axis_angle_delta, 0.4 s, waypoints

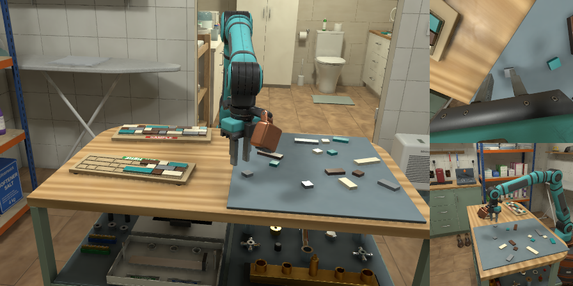R 827 -210 59, -1 0 -100, -43 90 0, 36. Camera 1756 -536 492, -90 25 -37, 26 97 2

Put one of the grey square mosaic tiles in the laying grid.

position: 0.5 2.2 -1.5; rotation: 0.09 -0.04 -0.99 4.8
